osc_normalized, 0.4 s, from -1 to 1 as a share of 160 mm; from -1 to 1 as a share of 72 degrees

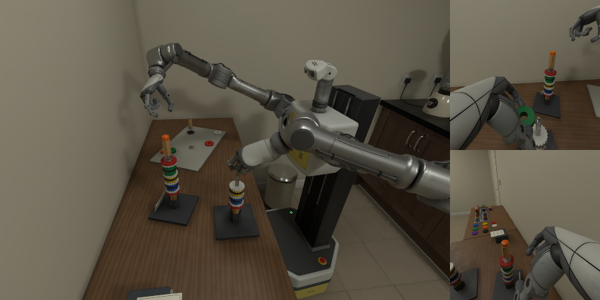R 724 3 383, -34 37 -87, 74 67 0, 34, tips 14 16 125, 16 86 127, 7 47 80, -11 44 71. L 494 278 290, 8 -49 -87, -99 -16 0, 25, tips 15 -22 122, 17 -77 123, 7 -49 68, -11 -46 60. Base. Camera 690 834 710, -21 -83 -52, -97 23 2

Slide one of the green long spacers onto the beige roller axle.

[0.000, 0.000, 0.000, 0.000, 0.000, 0.000, 0.34, 0.000, 0.000, 0.000, 0.000, 0.000, 0.000, 0.000, 0.000, 0.000, 0.000, 0.000, 0.000, -0.008, 0.030, -0.019, 0.000, 0.000, 0.000, 0.82, 0.000, 0.000, 0.000, 0.000, 0.000, 0.000, 0.000, 0.000, 0.000, 0.000, 0.000, 0.000, 0.000, 0.000, 0.000]
